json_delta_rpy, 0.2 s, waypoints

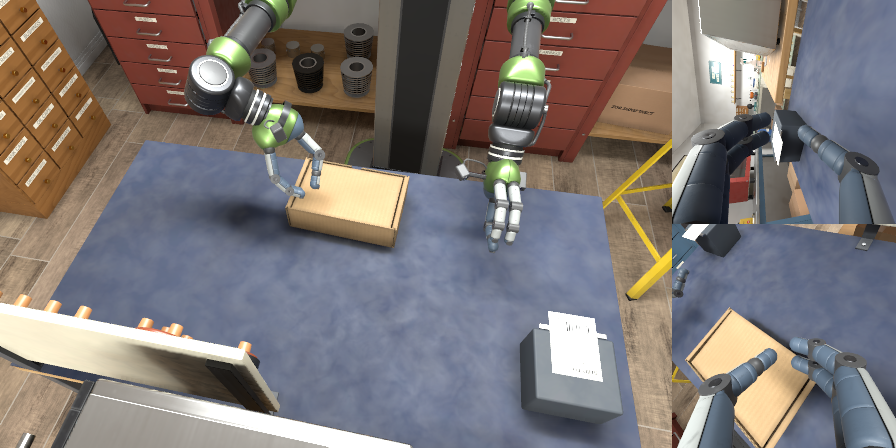R 602 -116 129, 40 50 -76, 65 -74 -15, 14, tips 0 -16 145, 12 15 146, -12 15 146. L 621 233 109, 97 7 -22, -22 -8 -97, 30, tips 0 24 145, 12 -22 146, -12 -23 147. Base. Camera 1080 101 764, -53 -18 -83, -27 96 -4

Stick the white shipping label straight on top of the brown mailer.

{"right": {"position": {"x": -6.7, "y": -1.8, "z": 5.1}, "rotation": {"roll": 1.7, "pitch": 20.6, "yaw": -13.1}, "thumb": {"thumb_x": 0.0, "thumb_y": -0.3, "thumb_z": 0.1}, "index": {"index_x": 0.0, "index_y": 0.1, "index_z": -0.1}, "middle": {"middle_x": 0.0, "middle_y": 0.1, "middle_z": 0.0}}, "left": {"position": {"x": 30.2, "y": 58.1, "z": -14.8}, "rotation": {"roll": 2.5, "pitch": -7.2, "yaw": 3.3}, "thumb": {"thumb_x": 0.0, "thumb_y": -0.6, "thumb_z": 0.2}, "index": {"index_x": 0.0, "index_y": -0.2, "index_z": 0.1}, "middle": {"middle_x": 0.0, "middle_y": 0.4, "middle_z": -0.2}}, "base": {"forward": 0.0, "left": -0.1, "turn_left": 0.0}}
